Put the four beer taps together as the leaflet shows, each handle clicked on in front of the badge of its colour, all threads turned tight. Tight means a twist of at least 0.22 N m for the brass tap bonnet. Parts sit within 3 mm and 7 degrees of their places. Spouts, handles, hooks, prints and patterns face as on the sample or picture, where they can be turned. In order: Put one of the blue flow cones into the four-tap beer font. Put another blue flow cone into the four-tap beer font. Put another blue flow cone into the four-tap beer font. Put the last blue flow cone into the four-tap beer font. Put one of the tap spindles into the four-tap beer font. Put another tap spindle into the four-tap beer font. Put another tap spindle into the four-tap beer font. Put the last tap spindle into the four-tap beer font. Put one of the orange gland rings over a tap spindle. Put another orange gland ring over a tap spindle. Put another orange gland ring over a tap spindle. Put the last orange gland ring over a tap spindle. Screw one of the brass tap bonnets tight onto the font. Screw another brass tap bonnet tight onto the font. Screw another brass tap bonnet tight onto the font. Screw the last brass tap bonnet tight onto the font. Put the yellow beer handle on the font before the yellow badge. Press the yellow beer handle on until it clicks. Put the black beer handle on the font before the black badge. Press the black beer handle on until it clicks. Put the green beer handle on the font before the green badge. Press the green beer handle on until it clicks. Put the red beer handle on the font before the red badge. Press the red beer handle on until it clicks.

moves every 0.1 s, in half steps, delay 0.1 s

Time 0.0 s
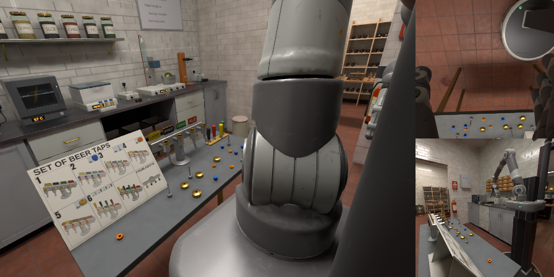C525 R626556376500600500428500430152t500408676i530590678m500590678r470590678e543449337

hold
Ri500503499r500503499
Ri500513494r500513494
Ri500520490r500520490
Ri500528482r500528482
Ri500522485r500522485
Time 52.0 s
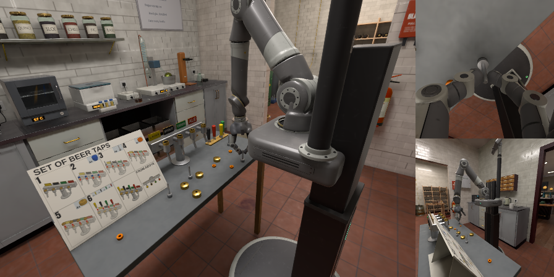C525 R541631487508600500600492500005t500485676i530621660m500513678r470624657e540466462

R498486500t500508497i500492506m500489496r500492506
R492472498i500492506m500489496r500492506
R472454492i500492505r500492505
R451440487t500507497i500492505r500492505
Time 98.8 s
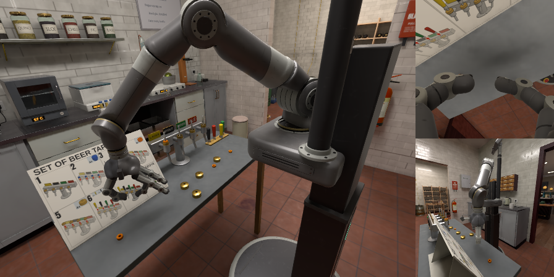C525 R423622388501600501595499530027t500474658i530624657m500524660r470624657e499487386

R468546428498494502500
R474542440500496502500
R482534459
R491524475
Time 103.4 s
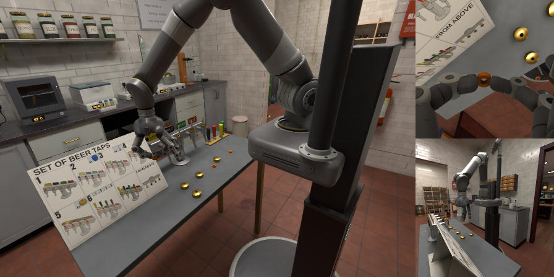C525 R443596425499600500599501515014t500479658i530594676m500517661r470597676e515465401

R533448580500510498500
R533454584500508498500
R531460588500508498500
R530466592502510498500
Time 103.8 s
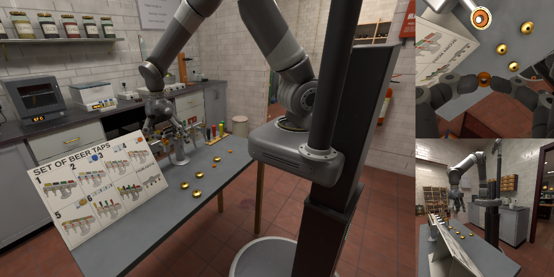C525 R451585443500600500600500508014t500479658i530594676m500517661r470597676e523459408

R528474594500510500500
R528482596500508500500
R526488594500506498500
R521496583
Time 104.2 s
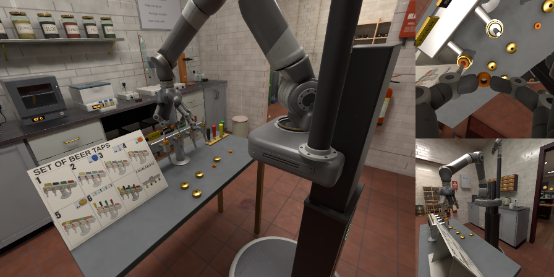C525 R457580464500600500600500501014t500479658i530594676m500517661r470597676e526458415

R516502565502502500500
R511508543
R507508522
hold
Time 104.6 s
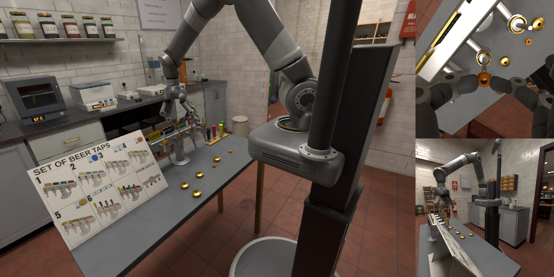C525 R460580477500600500600500500014t500479658i530594676m500517661r470597676e524459421

hold
R500500500
hold
R500506500
R500514500
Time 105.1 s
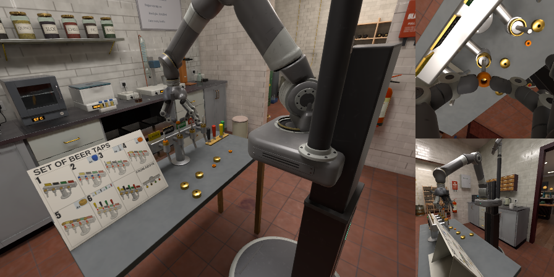C525 R460581477500600500600500500014t500479658i530594676m500517661r470597676e523460422

R500518500
R500520500
R500528500
R500540500
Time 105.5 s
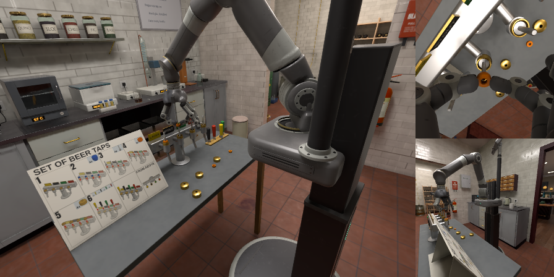C525 R460585477500600500600500500014t500479658i530594676m500517660r470597676e522461422

R500552500
R500554500
R502548498
R502536498
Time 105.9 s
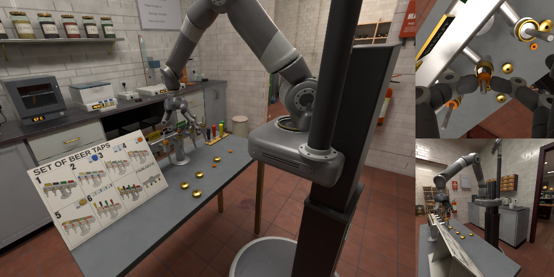C525 R460594477500600500600500500014t500479658i530594676m500517660r470597676e517464424

R500522500
hold
R500506500
hold
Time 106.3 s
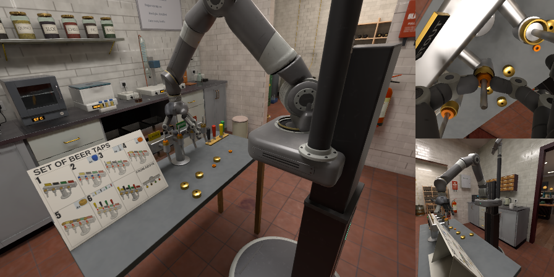C525 R460598477500600500600500500014t500479658i530594676m500517660r470597676e515466424

hold
Rt500502499m500496499
R500504500t500501500m500499500
R500502500t500498500m500501500
R500500500t500497500m500503500
Rt500495500m500505500
Rt500495500m500505500
Rt500495500m500505500
Rt500497500i500504498r500503498
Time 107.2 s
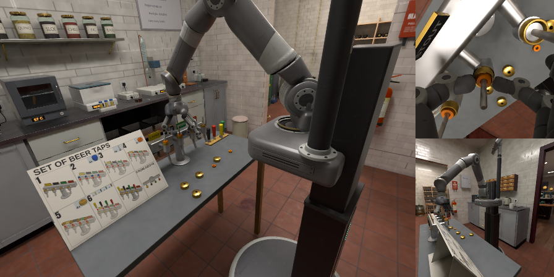C525 R460598477500600500600500500023t500475657i530594676m500521660r470597676e515466424

R500496502t500499500i500515492r500515491
R500472504t500501501i500517491r500520487
R504446508i500521487r500516490
R514434531i500517488r500514490
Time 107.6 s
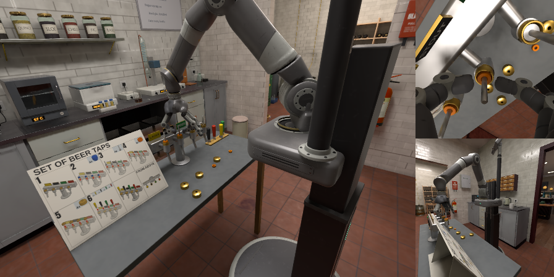C525 R460594478500600500600500500027t500474658i530608669m500524660r470612667e516465424

R529438548i500512491r500509493
R560464538i500507494r500506495
R589492511r500503497
R597522490i500502498r500503497
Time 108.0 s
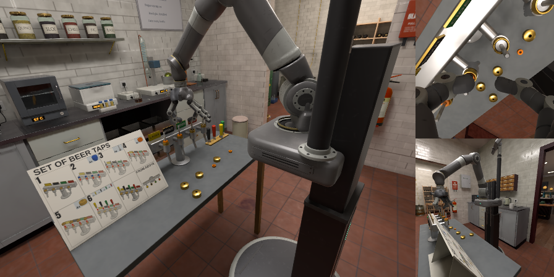C525 R470584485500600500600500500026t500474658i530623658m500524660r470622659e524460425

R587548481
R573572482r500504496
R565584484r500504496
R557588485
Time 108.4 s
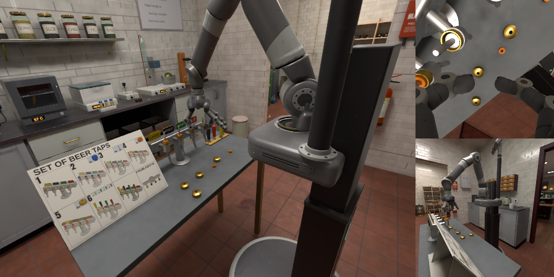C525 R489596481500600500600500500026t500474658i530624657m500524660r470622660e531456426

R549594487r500504496
R539598490
R533598492e464540560
R524592493
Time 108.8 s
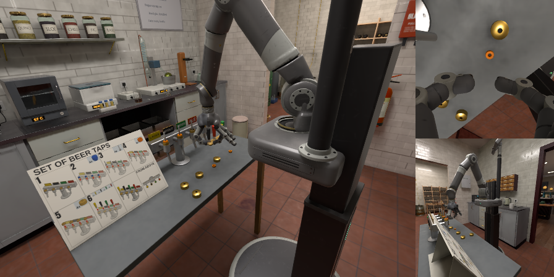C525 R499617479500600500600500500026t500474658i530624657m500524660r470622660e524462433

R516582497
R506562498
R502540498
R502518500
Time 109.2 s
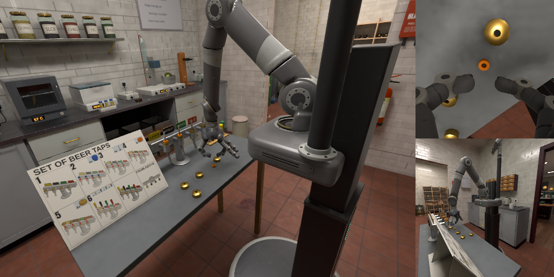C525 R502634478501600500600499500026t500474658i530624657m500524660r470622660e517471446

R500504500
hold
hold
R500518500
R500538498
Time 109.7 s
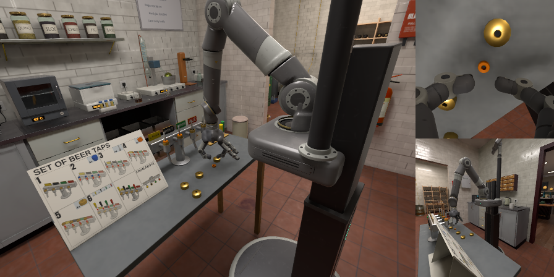C525 R502635478500600500600500500026t500474658i530624657m500524660r470622660e516473448

R500542498
R500536500
R500528500
R500522500
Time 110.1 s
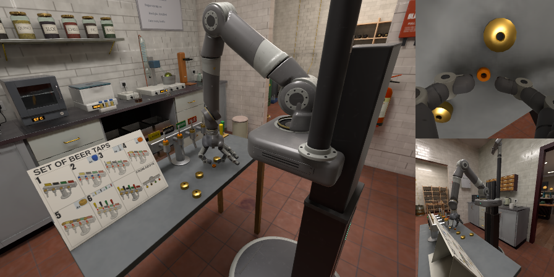C525 R502644478500600500600500500026t500474658i530624657m500524660r470622660e513479453

hold
R500502500
hold
hold
